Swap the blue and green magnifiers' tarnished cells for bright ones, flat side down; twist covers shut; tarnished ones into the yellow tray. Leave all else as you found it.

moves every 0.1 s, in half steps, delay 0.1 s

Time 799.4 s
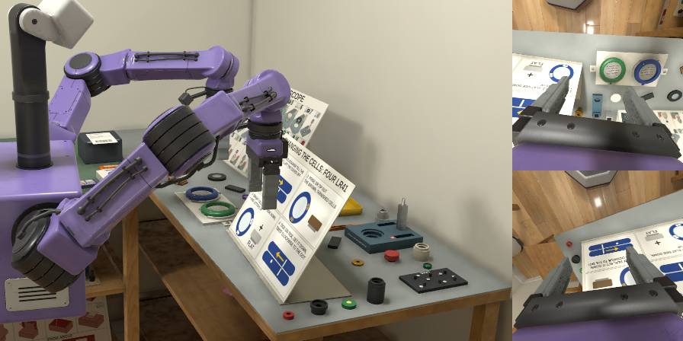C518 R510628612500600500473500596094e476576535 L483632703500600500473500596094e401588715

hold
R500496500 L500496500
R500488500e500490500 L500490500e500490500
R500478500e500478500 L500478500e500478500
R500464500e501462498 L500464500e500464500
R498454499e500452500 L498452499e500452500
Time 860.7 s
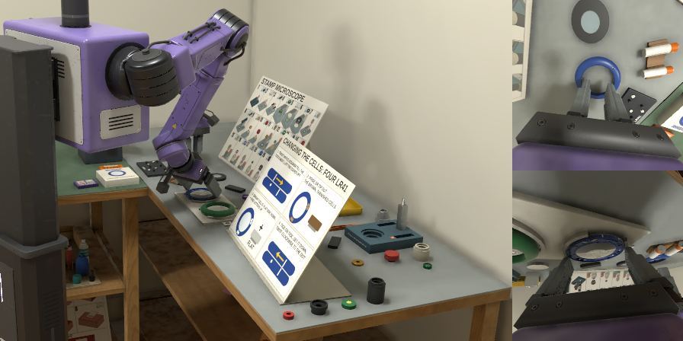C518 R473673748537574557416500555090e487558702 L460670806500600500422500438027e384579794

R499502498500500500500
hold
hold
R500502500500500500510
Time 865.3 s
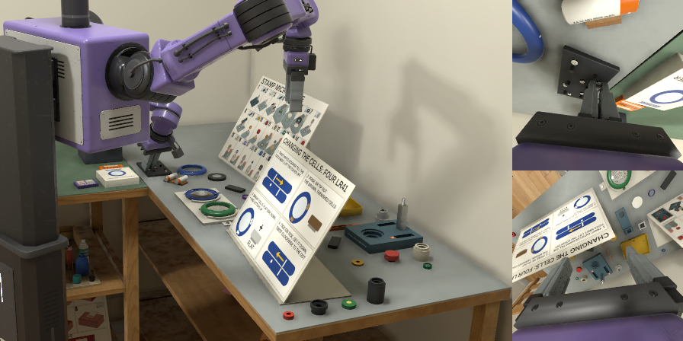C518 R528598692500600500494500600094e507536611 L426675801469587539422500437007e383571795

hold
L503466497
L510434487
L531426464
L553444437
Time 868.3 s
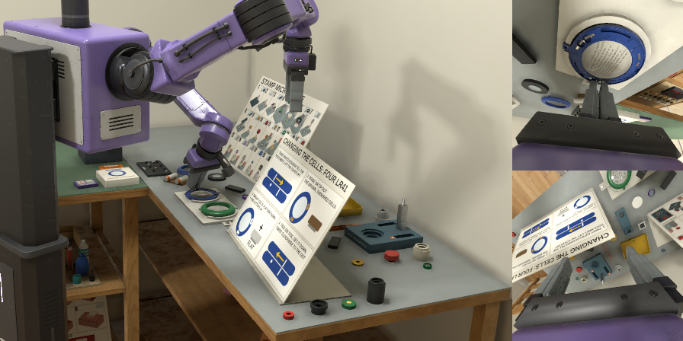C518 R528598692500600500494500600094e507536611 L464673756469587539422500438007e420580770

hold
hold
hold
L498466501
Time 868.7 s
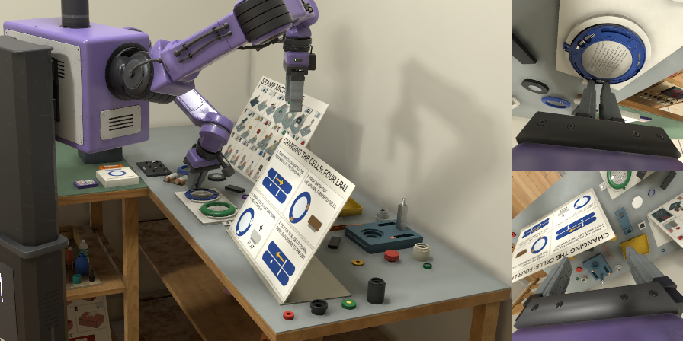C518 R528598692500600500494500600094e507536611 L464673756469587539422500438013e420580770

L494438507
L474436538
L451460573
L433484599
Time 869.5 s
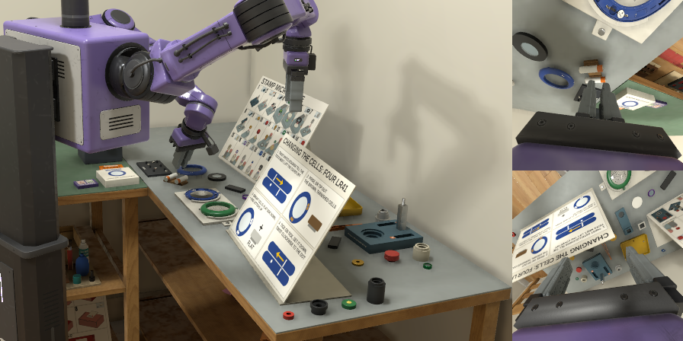C518 R528598692500600500494500600094e507536611 L449664778469587539422500438013e402568786

L426500608
L426504608
L431510604
L445532579
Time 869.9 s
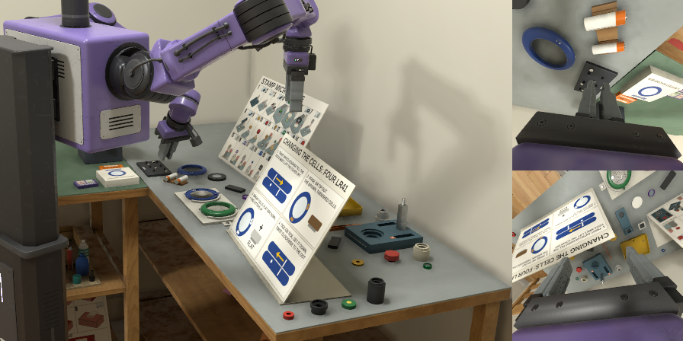C518 R528598692500600500494500600094e507536611 L437664797469587539422500438013e387566793

L463550555
L480546527
hold
hold
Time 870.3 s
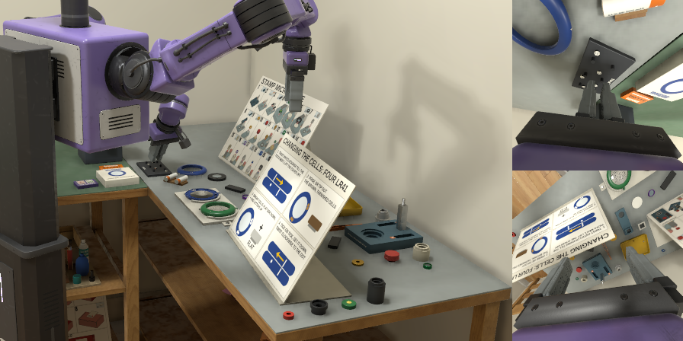C518 R528598692500600500494500600094e507536611 L430671806469587539422500438013e384570795

L500500500
hold
L500502500
L500508500
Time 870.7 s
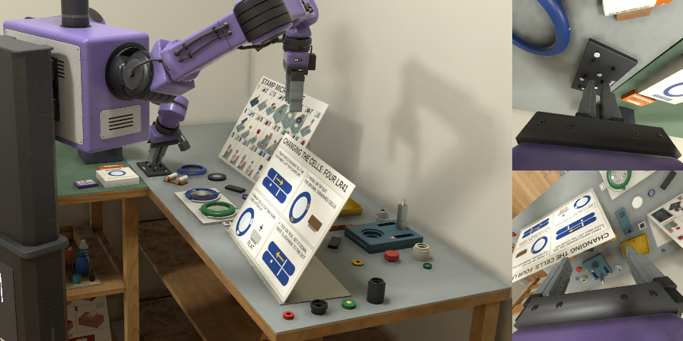C518 R528598692500600500494500600094e507536611 L430671806469587539422500438013e384570795

L500516500
L500522500
L500522500
L500516500
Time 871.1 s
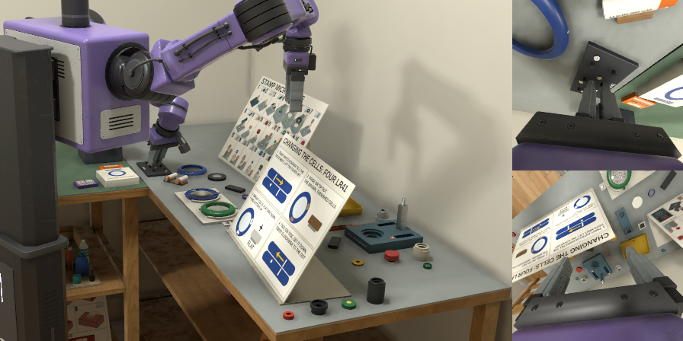C518 R528598692500600500494500600094e507536611 L430674806469587539422500438013e385571794

hold
hold
hold
L500500500500500500497
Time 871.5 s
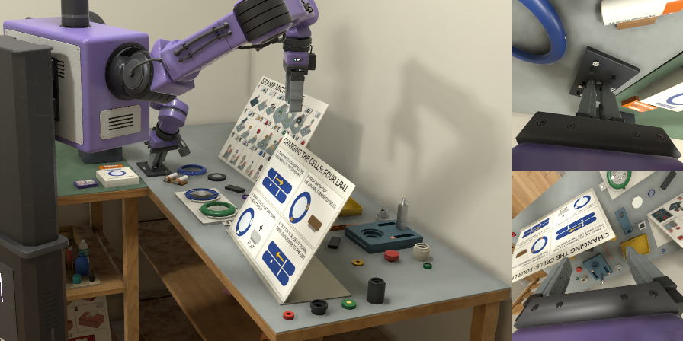C518 R528598692500600500494500600094e507536611 L430675806469587539422500438013e385572794

hold
L500500500500500500497
hold
hold
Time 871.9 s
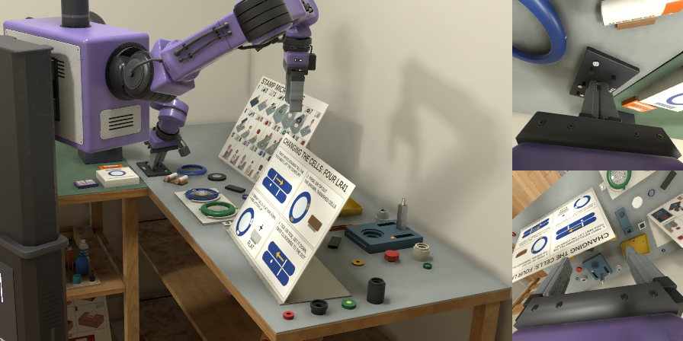C518 R528598692500600500494500600094e507536611 L430675806469587539422500438007e385572794

hold
L504466494
L511434485500502500500
L530426461500504500500
L549444432500508500500
L564470411500510500500e560494477
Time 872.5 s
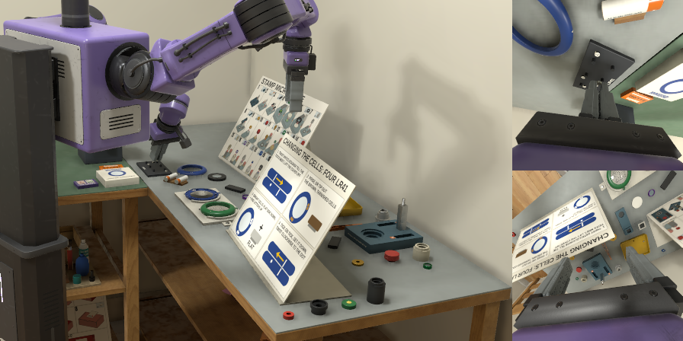C518 R528598692500600500494500600094e507536611 L433666802470587540421500439007e387566793

L573488401500512500500e572508470
L576498397500512500500
L575500396500512500500
L575500396500512500500
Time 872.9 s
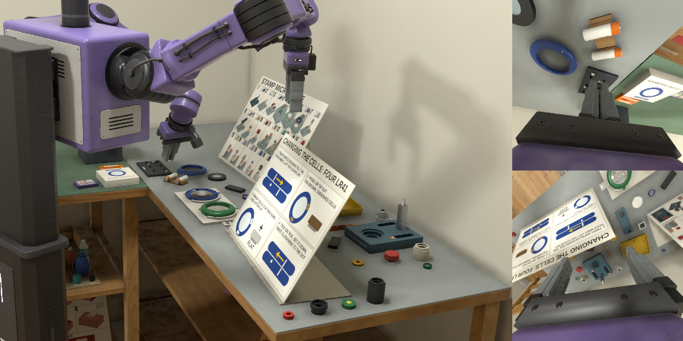C518 R528598692500600500494500600094e507536611 L444664788472587542417500444007e396567789

L575500396500512500500
L575502396500512500500
L572506399500512500500
L559524419498510501500
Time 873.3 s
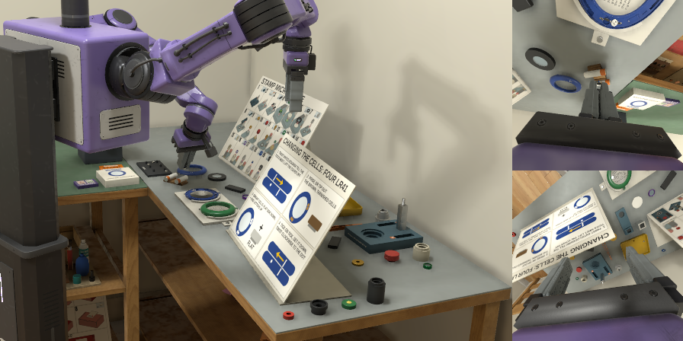C518 R528598692500600500494500600094e507536611 L459664768475586544413500451007e414570777

L541542441497508499500
L523540470
L510524487
hold
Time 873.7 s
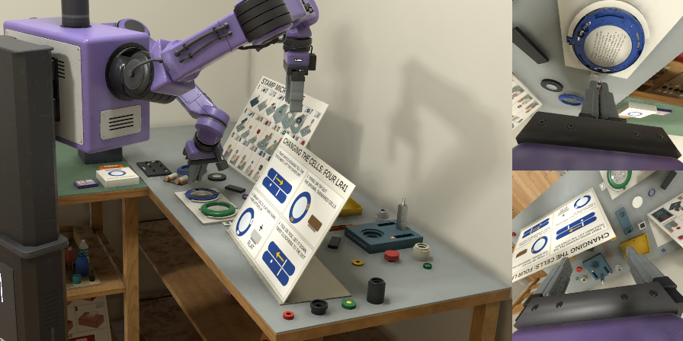C518 R528598692500600500494500600094e507536611 L466669758477587544411500454007e420576771

hold
hold
L500506500
L500512500
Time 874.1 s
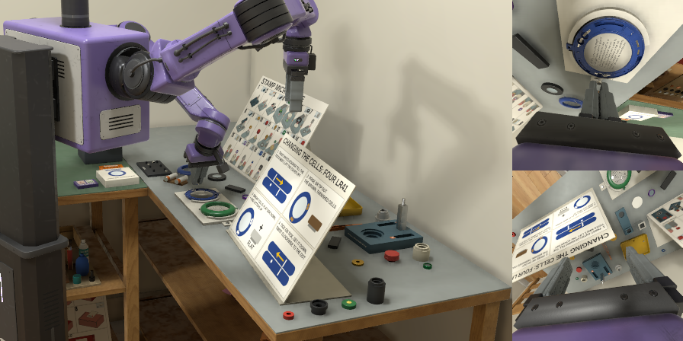C518 R528598692500600500494500600094e507536611 L466670758477587544411500455007e419576771

L500518500
L500518500
hold
hold
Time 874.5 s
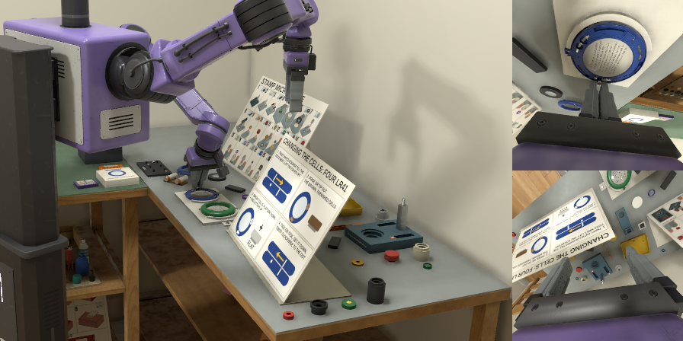C518 R528598692500600500494500600094e507536611 L466673758477587544411500454007e420578770

hold
L500500500
hold
L500500500500500500506
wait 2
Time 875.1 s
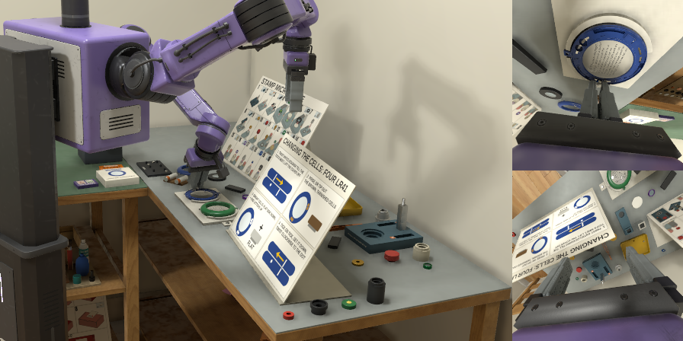C518 R528598692500600500494500600094e507536611 L466673758477587544411500455013e420578770

hold
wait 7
L500492500500500500487
L500486500
L498486501
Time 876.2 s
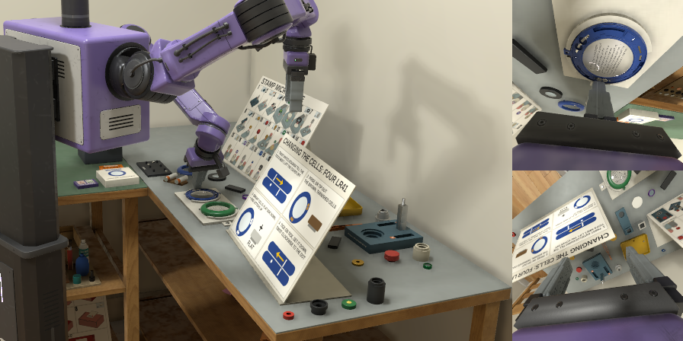C518 R528598692500600500494500600094e507536611 L466672758477587544411500455000e420577770

hold
hold
L500500500
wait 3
L500502500
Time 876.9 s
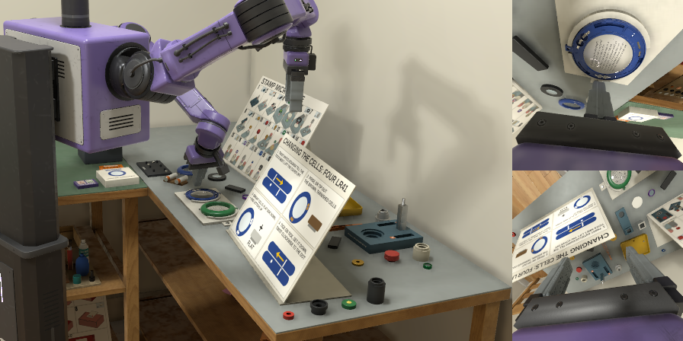C518 R528598692500600500494500600094e507536611 L466671758477587544411500454000e420576770

L500504500
L500506500
L500506500
L500506500
L500506500
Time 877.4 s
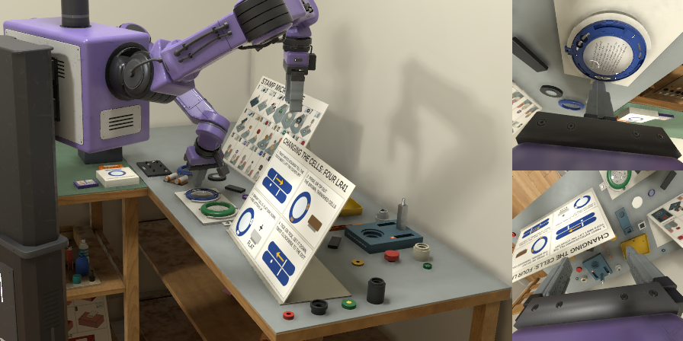C518 R528598692500600500494500600094e507536611 L466672758477587544411500455000e420577770

L500506500
L500506500
hold
L498500501
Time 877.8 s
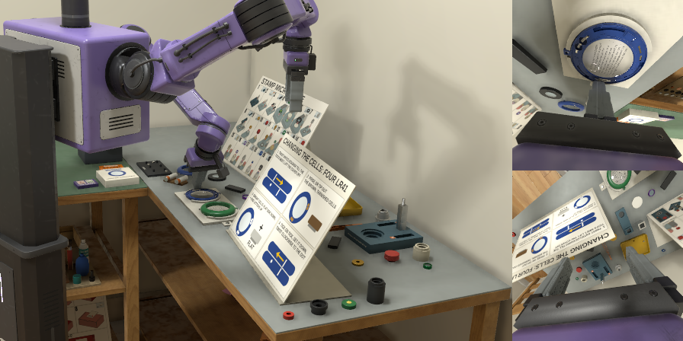C518 R528598692500600500494500600094e507536611 L466673758477587544411500455000e420578770

L498490501
L500482500
L500484500
hold
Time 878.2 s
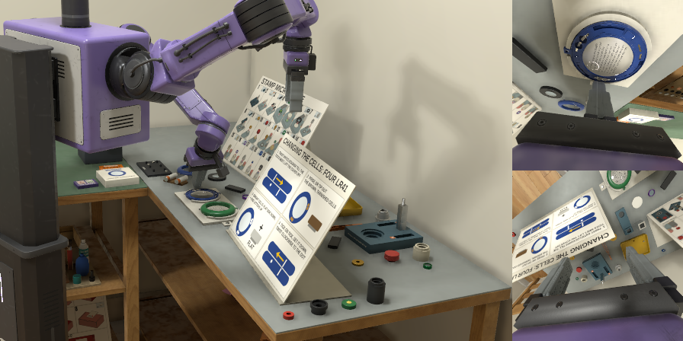C518 R528598692500600500494500600094e507536611 L466671758477587544411500455000e420576770

hold
hold
L491472516500504500513
L480448538502510499500
L463448570502520499500
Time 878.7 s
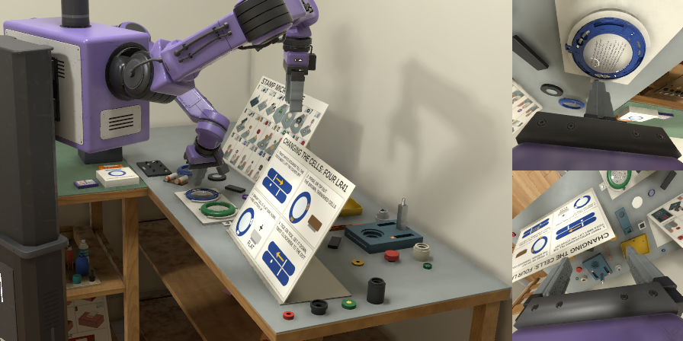C518 R528598692500600500494500600094e507536611 L466669759478587545410500456013e418573773

L447472596500528500500e426458570
L437492613501532502500
L437500619501534502500
L437500619501534502500
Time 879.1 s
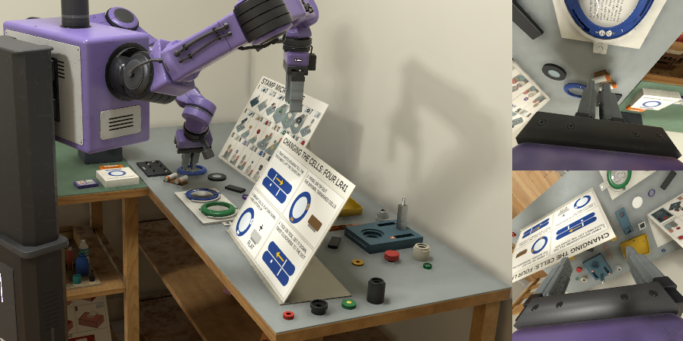C518 R528598692500600500494500600094e507536611 L457664775486587548404500471013e404566784

L437500619500534500500
L436498617500534500500
L436500617500534500500
L435502615500534500500
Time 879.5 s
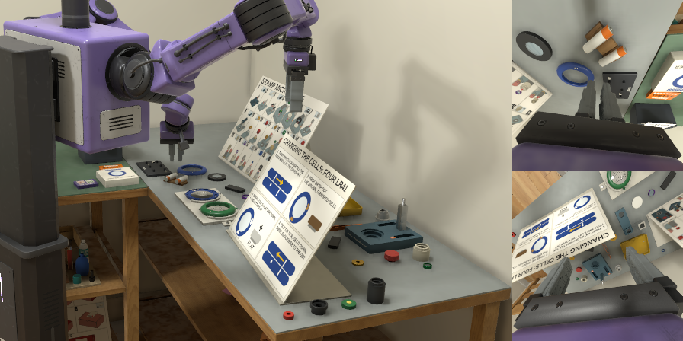C518 R528598692500600500494500600094e507536611 L446664796496587550400500491013e387561793

L440510609500532500500e401502526
L454532585500524500500
L467552558501516502500
L484546530
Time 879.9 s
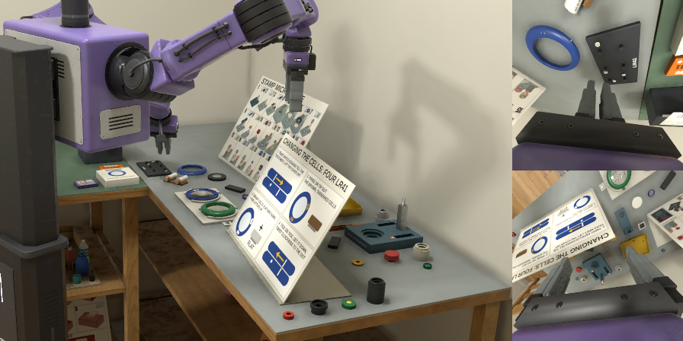C518 R528598692500600500494500600094e507536611 L436667813505587549400500509013e373563796

L494524513
L499506503
hold
hold
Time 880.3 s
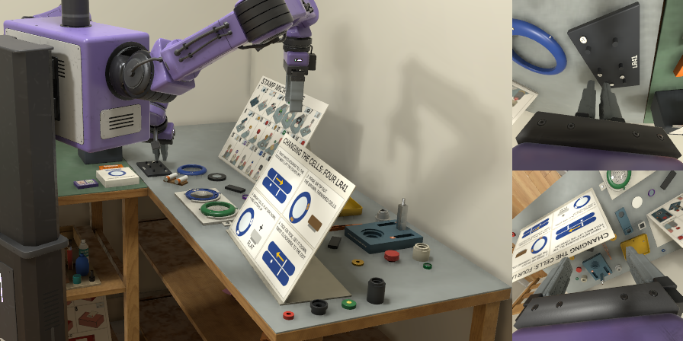C518 R528598692500600500494500600094e507536611 L435671815505587550401499511013e373565797

hold
hold
L501508502
L500516500
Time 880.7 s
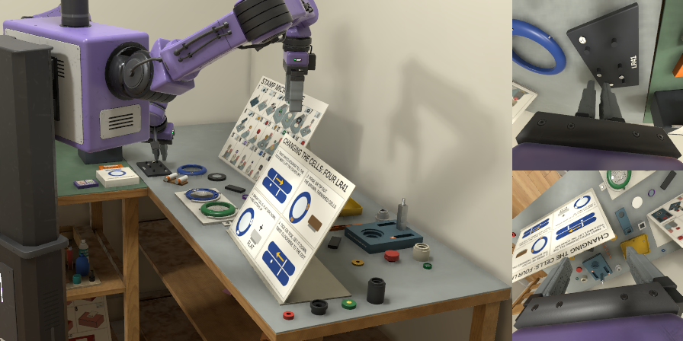C518 R528598692500600500494500600094e507536611 L435671815505587550401500511013e373565797

L500524500
L499524498
L500516500
hold
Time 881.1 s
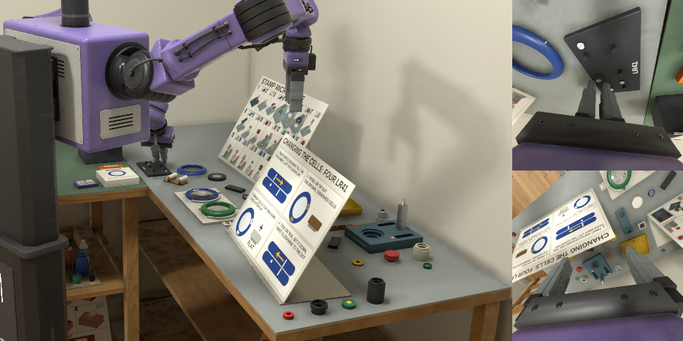C518 R528598692500600500494500600094e507536611 L435675816505587550401499511013e375567797

hold
hold
hold
L500502500499502498497
hold
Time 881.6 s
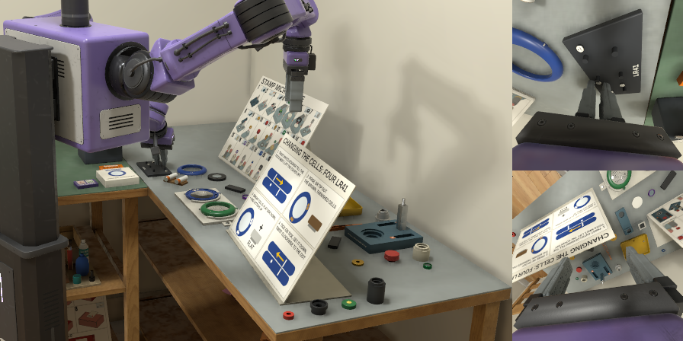C518 R528598692500600500494500600094e507536611 L435675816505587550401500511010e375567797

L500502500500500500497
hold
hold
hold
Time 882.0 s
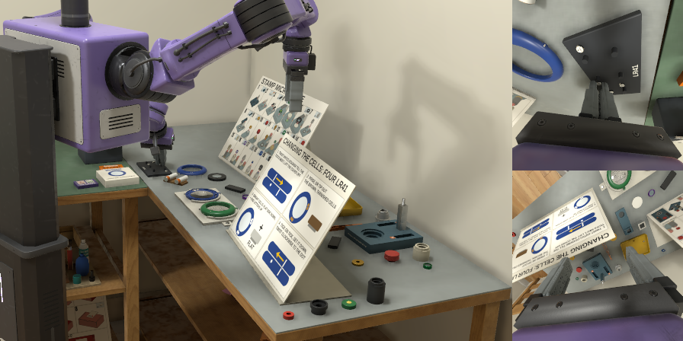C518 R528598692500600500494500600094e507536611 L435675815505587550401500511007e375567797

L505466496500504500500
L510434487500508500500
L527424466500520500500
L542444443500530500500e502466495
L553470428500540500500e515482494
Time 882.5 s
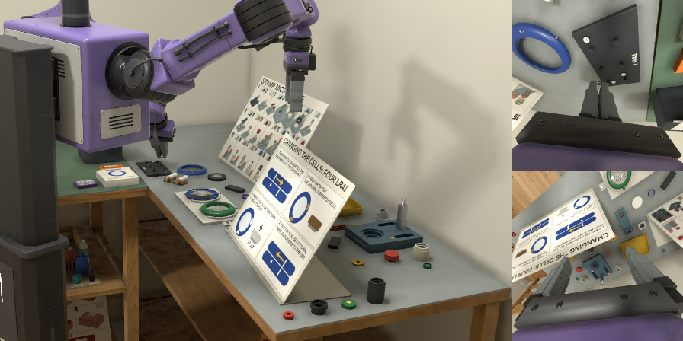C518 R528598692500600500494500600094e507536611 L437667813508587549401500516007e373562796

L558488422500544500500e529494493
L559498421500544500500e538498492
L561500418500544500500
L560500417500544500500
